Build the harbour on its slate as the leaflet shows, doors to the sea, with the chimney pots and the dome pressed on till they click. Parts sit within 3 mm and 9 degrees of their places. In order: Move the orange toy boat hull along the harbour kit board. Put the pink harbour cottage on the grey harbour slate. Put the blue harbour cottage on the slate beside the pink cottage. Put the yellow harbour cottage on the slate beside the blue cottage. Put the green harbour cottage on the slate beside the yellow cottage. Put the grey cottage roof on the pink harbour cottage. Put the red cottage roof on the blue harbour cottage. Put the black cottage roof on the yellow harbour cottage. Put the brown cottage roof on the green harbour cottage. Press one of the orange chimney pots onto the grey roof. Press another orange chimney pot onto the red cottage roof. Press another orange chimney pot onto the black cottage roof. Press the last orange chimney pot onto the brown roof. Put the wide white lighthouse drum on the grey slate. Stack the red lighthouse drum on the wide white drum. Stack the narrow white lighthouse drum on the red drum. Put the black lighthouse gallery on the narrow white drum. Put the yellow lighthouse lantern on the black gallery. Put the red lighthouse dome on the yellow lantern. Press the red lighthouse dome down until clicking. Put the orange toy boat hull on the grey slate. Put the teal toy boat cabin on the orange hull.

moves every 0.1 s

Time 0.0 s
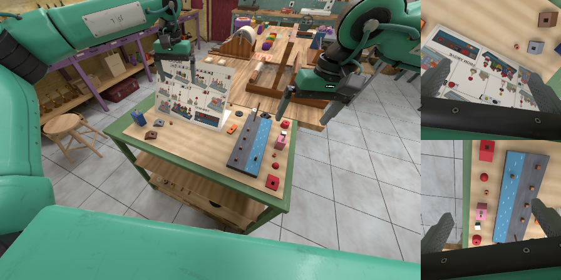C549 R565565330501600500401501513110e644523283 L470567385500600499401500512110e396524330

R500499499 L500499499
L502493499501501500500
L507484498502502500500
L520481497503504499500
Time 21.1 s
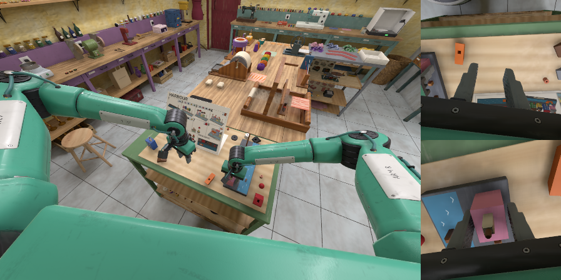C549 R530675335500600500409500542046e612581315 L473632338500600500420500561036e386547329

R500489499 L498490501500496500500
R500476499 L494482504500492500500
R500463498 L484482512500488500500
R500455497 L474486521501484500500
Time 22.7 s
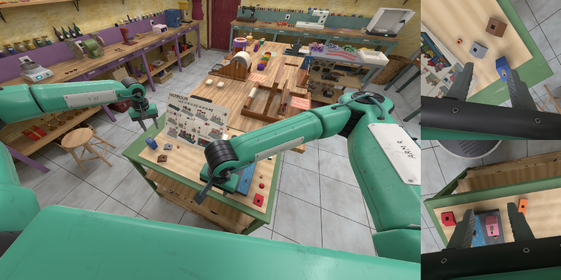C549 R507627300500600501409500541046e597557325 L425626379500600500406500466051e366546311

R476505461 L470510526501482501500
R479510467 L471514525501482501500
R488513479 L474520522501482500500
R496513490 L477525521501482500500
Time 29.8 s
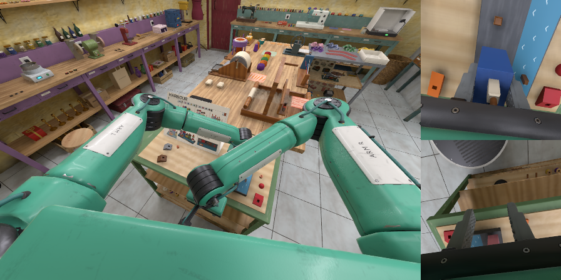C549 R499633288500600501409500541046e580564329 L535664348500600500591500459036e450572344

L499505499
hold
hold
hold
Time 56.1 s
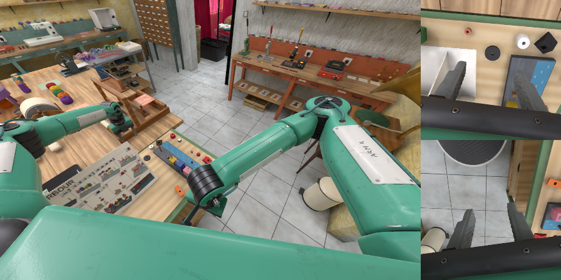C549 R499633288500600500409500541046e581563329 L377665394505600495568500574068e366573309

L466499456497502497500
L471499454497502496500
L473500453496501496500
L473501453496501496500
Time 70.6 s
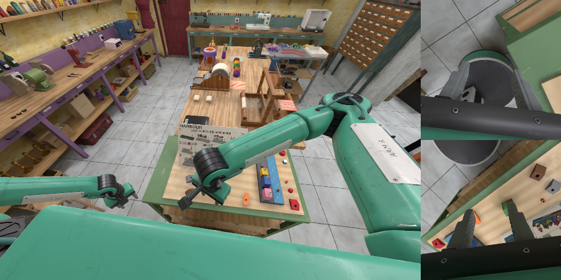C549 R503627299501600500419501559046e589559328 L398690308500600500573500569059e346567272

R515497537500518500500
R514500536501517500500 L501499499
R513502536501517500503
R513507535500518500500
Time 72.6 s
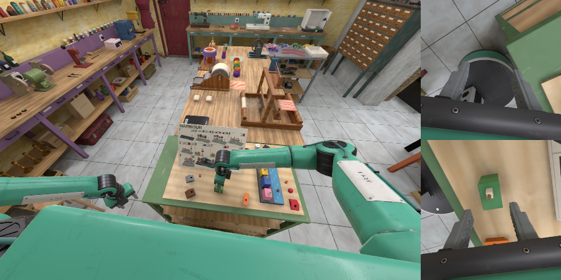C549 R516683334500600499527501596052e601593316 L398690308500600500573500569059e346567272

hold
hold
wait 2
R500508499501500500500
R499517500
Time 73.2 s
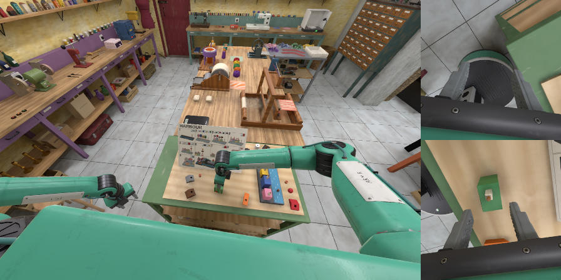C549 R516684335500600500527500596052e600595316 L398690308500600500573500569059e346567272

R499524500
R500527499
R501528499
R501526499501500501500
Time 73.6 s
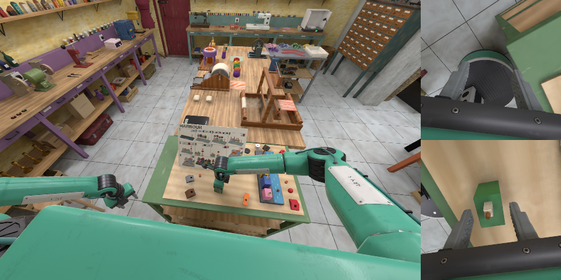C549 R515694335500600500527500596052e597601314 L398690308500600500573500569059e346567272

R501523499
R501518499e492507499
R500512499
R500506500500500500460
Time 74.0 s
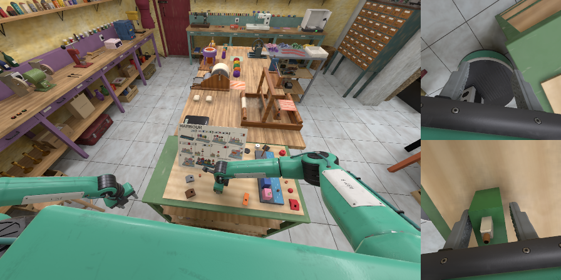C549 R515704335500600500527500596052e595605313 L398690308500600500573500569059e346567272

R501503499500500500460
R501501499501500500463
hold
hold
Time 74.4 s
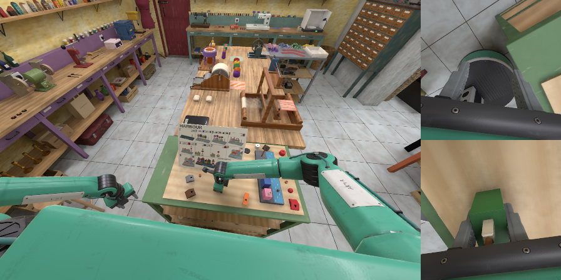C549 R515705335500600501527499596036e594605313 L398690308500600501573499569059e346567272

R502491499499498500500
R502479499500495500500
R502468500500490500500
R504463500500485500500
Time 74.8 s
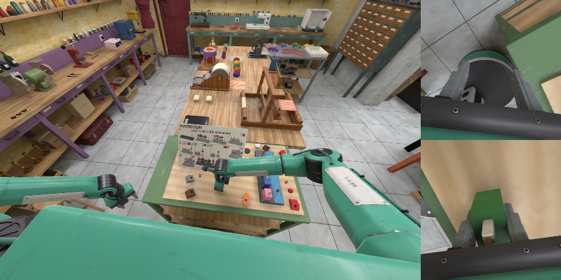C549 R515698335500600501519499598036e597600314 L398690308500600500573500569059e346567272

R506460501500482501500
R510461503500482501500
R516464507500482500500
R522470510500482500500
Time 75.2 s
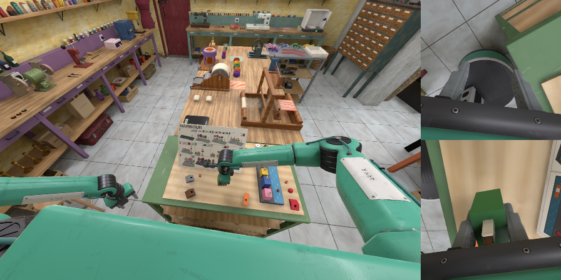C549 R520681338499600501492499600036e604588317 L398690308500600500573500569059e346567272

R528480513500482500500
R533490516500482500500
R536496517500482500500
R536498518500482500500
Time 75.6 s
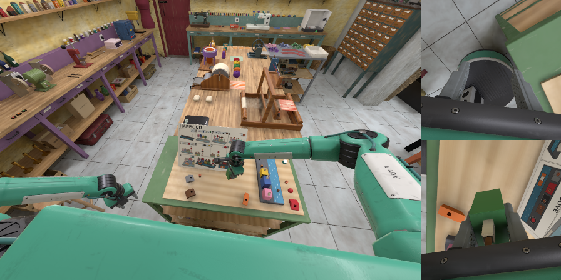C549 R533676344499600500465499594036e613580315 L398690308500600500573500569059e346567272

R535499518501482500500
R536500518501482500500
R536500518500483500500e513491494
R536499518500482500500e513489494
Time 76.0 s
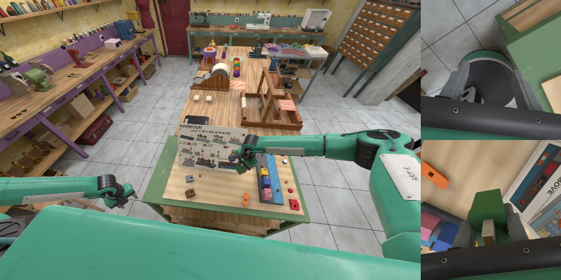C549 R548676353499600500441499581036e620576312 L398690308500600500573500569059e345567272

R535499517501482500500
R536499517501482500500
R536499518501482500500
R536499518500482500500
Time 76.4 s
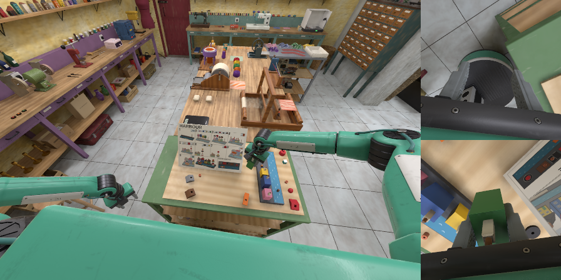C549 R564675361499600500421499562036e626573308 L398690308500600500573500569059e345567271

R536499518500482500500
R536500518501482500500
R535504517501482500500
R532509515501482500500
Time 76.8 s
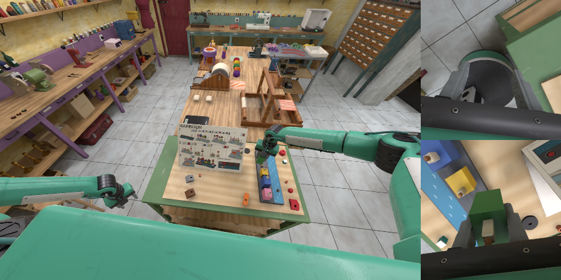C549 R579676370499600499408499538036e629573306 L398690308500600500573500569059e345567271

R523518511501483500500
R514525506501485500500
R506524502501488500500
R502518500500491500500
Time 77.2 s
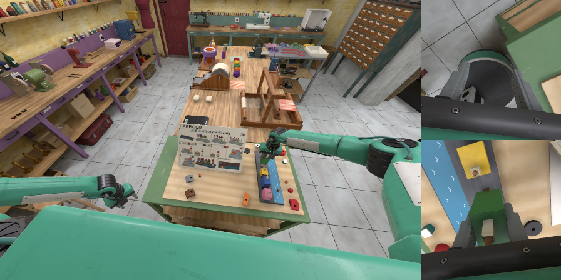C549 R586686373498600499401498516036e627579306 L398690308500600500573500569059e345567271

R500512499500495500500
R501509498501498500500
R501506499501499500500
R501504499500499500500
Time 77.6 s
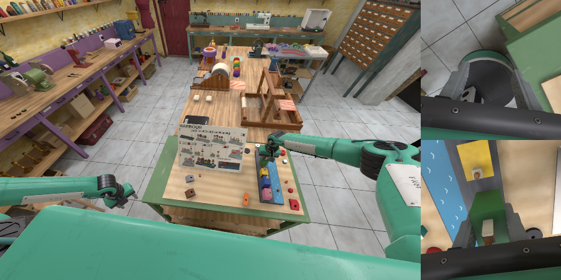C549 R586691373498600500401499511036e625582306 L398690308500600500573500569059e345567271

hold
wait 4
R500499499
hold
hold
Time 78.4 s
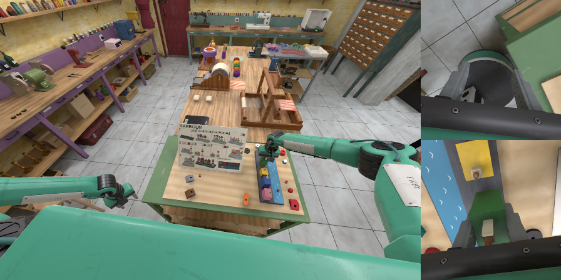C549 R586691373499600499401499511036e625583306 L398690308500600500573500569059e345567271

R500499498
hold
R501499498
R503503495500500499500
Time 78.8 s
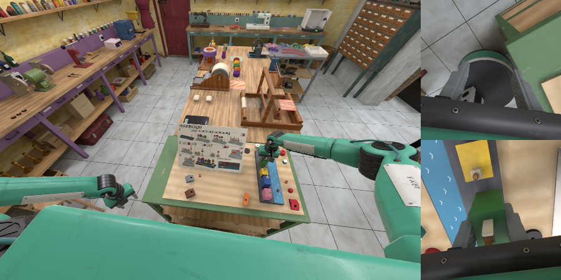C549 R586692373499600499401499511036e625583306 L398690308500600500573500569059e345567271

R505507493500500498500
R504509494
R502508497
R500506499
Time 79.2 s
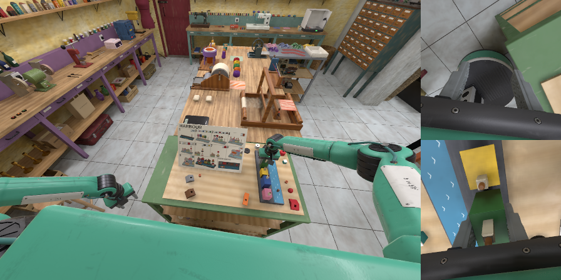C549 R587695371500600499401500511036e624585306 L398690308500600500573500569059e345567271

R500504499
R501502499
hold
hold
hold
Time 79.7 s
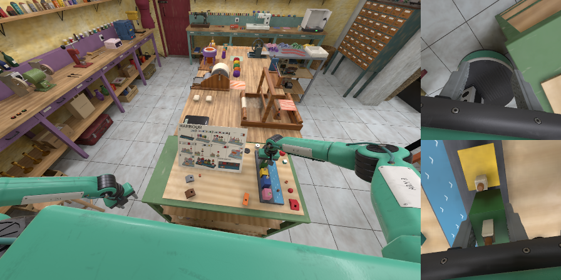C549 R587697371500600499401500510036e624586306 L398690308500600500573500569059e345567271

R500503499e495501503
R500507499
R501506499
R501504498500500500510
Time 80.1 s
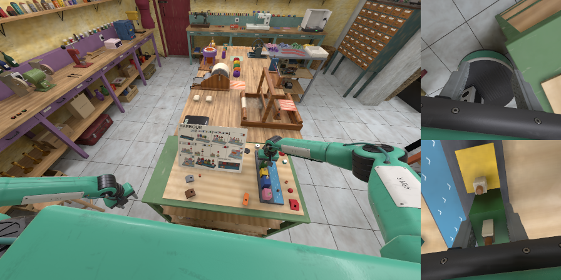C549 R587699371500600499401500511036e622587306 L398690308500600500573500569059e345567271

hold
hold
hold
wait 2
R500488499 L501487499
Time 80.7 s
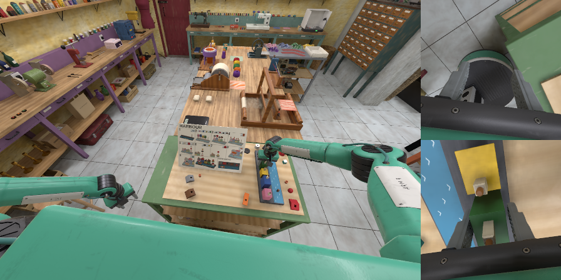C549 R587700371500600499401500511046e622587307 L398690308500600500573500569059e345567271

R500475499 L501473499
R501462498 L501461498
R501453497 L500455498
R500448498 L500450499
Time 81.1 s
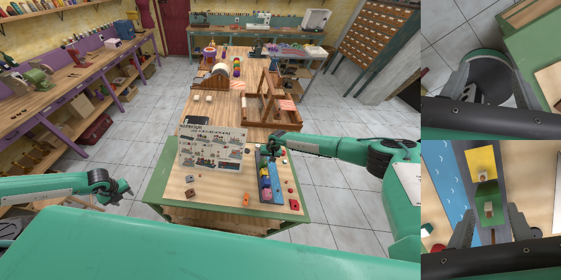C549 R587685371501600499401501511046e628578305 L398675308500600501573499569059e343559263

R500447498 L500448500
R499448498e510470498 L499448501
R498449497 L499449501
R497448497 L498448502
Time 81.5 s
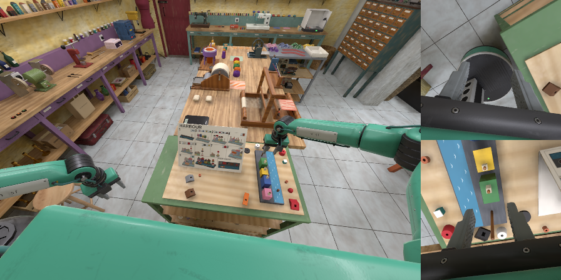C549 R586664371500600500401501511046e634564303 L397655309500600501573499569059e341551250

R497447496 L497447503
R496447495 L497447503e501497479
R495449493 L496448504
R492450492 L494449507
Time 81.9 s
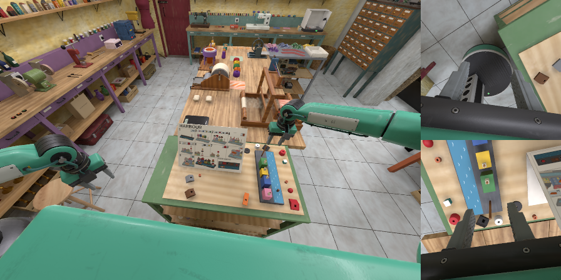C549 R584642370500600500401500511046e638553299 L396633311500600501573499569059e342548239

R489450490 L492450510
R485453487 L488452515
R479459482500499500500e499477498 L484457520
R471473476e496484502 L478471529
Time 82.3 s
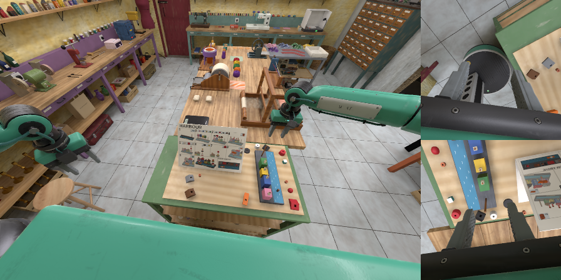C549 R577619364500600500401500511046e639544297 L390610318500600501573499569059e342548237

R464487470e493491506 L473485536
R463499470 L472497537
R467504474 L475503533
R478508481 L483508522500500501500
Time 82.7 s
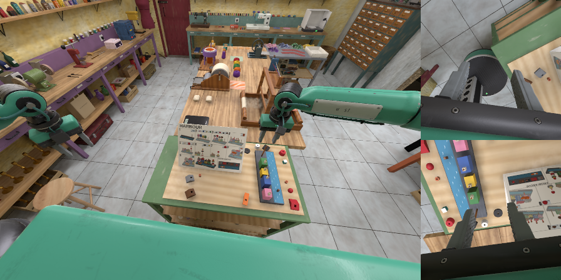C549 R562617352501600500401501510046e637541300 L378607333501600500573500569059e342550247

R490509488 L492509511
R498507493 L498505503
hold
hold
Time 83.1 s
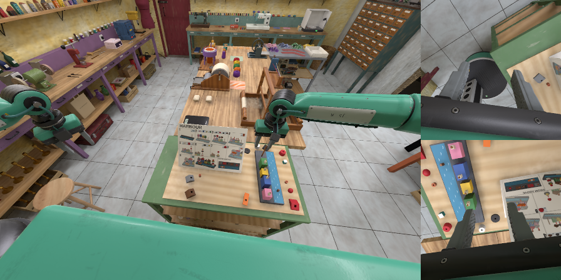C549 R559620349500600500401500510046e636543301 L376610336500600500573500569059e342551249

hold
hold
hold
R501499499
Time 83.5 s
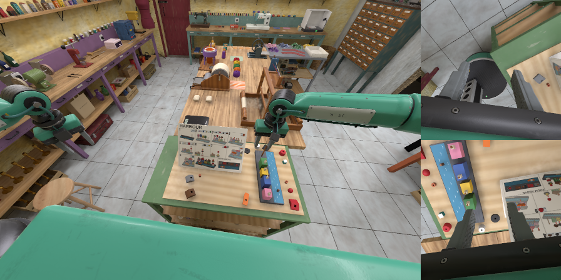C549 R559620349500600500401500510046e636543301 L376610336500600500573500569059e342551249

L501499498
hold
hold
hold
R501500499 L501500499
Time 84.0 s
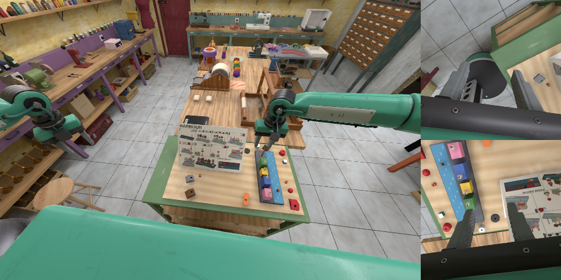C549 R559620350500600500401500510046e636543301 L376610336500600500573500569059e342551249

R501503499e498503501 L501503499e500506504
R501507498e499508501 L501507499e500511503
R501511498e499513501 L501510498e500515502
R501515499e499516501 L502513499e500517502
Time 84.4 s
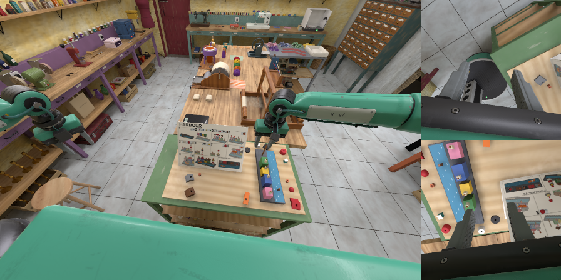C549 R559620350500600500401500510046e636542301 L376610336500600500573500569059e342551249

R501519499e499520501 L501518498e500521503
R501522499e499523501 L501522499e500522503
R501525498e499525502 L501525499e500523503
R501524498e499523502 L501523499e500521503
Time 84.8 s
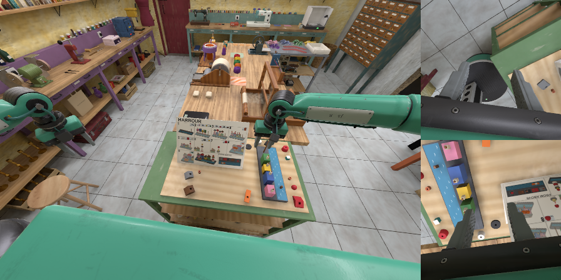C549 R559621350500600500401500510046e636542301 L376612336500600500573500569059e342551249

R501519499e499518501 L501518499e500517502
R501519498e499520501 L501519498e500518502
R501519498e499521501 L501518498e500521502
R501519499e499520501 L501517499e500521502
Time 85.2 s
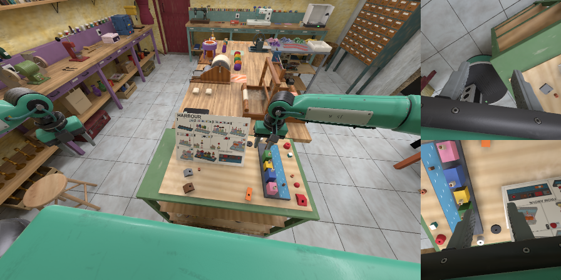C549 R559621350500600500401500510046e636542301 L376612336500600500573500569059e342550249

R501520499e499521501 L501519498e500521503
R501519499e499521501 L501519498e500521502
R501519499e499521501 L501519499e500521503
R501519498e499521501 L501519499e500522503
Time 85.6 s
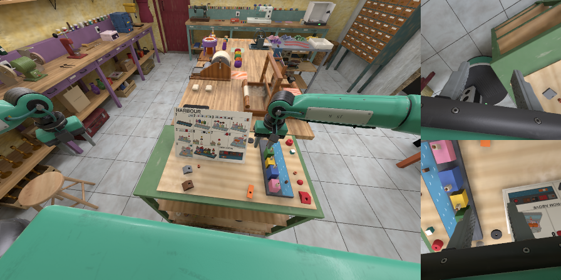C549 R559621350500600500401500510046e636542301 L376612336500600500573500569059e342550249

R501519498e499521501 L501518499e500521503
R501519499e499520501 L501518498e500520502
R501518499e499520501 L501518498e500520502
R501519499e499520501 L501519499e500520503
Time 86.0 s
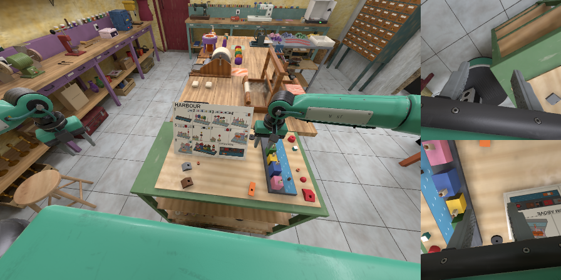C549 R559621350500600500401500510046e636542301 L376612336500600500573500569059e342550249

R501520498e499520501 L501519499e500520503
R501519499e499520501 L501518499e500520502
R501518499e499520501 L501517499e500520502
R501519499e499521501 L501519498e500520502
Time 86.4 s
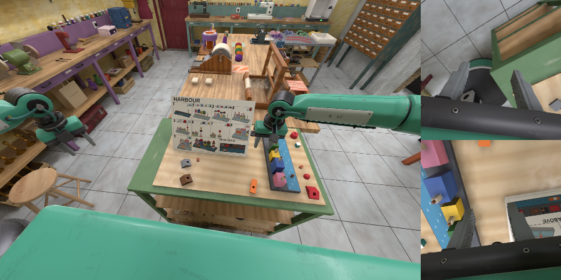C549 R559621350500600500401500510046e636543301 L376612336500600500573500569059e342551249

R501520498e499521501 L501519498e500521502
R501518499e499520501 L501518499e500521502
R501517499e499520501 L501517499e500520503
R501518499e499520501 L501518499e500519503
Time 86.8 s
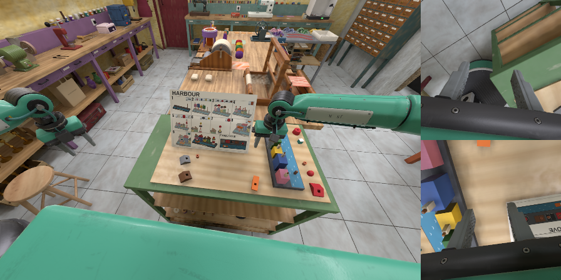C549 R559621350500600500401500510046e636543301 L376612336500600500573500569059e342551249

R501518498e499519501 L501517499e500519502
R501518499e499519501 L501517499e500519502
R501518499e499519501 L501517499e500519502
R501518499e499520501 L501518499e500519502
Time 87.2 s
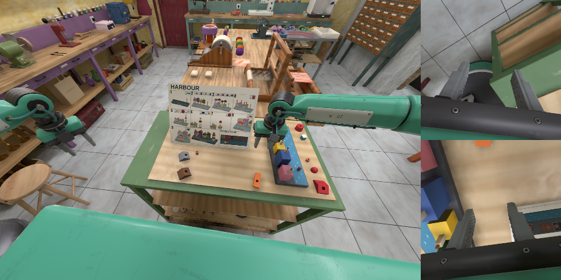C549 R559622350500600500401500510046e636542301 L376612336500600500573500569059e342550249

R500518499e499519501 L500517499e500520502
R501517499e499519501 L500516499e500520502
R501515499e499518501 L501514498e500519502
R501511498e499515500 L501511499e500517502
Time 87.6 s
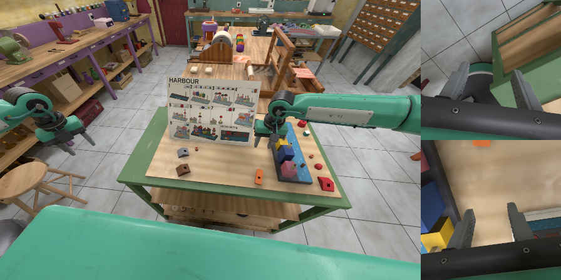C549 R559621350500600500401500510046e636543301 L376612336500600500573500569059e342552249

R501507498e499510500 L501506499e499513502
Le500506502
L501499499
hold
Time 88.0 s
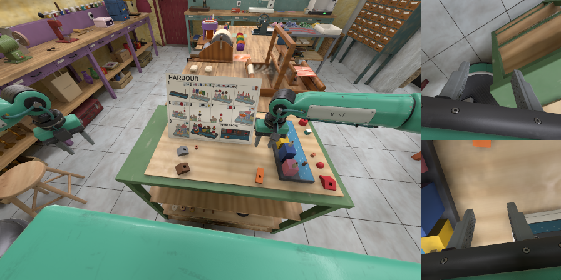C549 R559620350500600500401500510046e636542301 L376610336500600500573500569059e342552249

hold
hold
R496490499500504500500
R489481499500508500500
R472481500500512500500
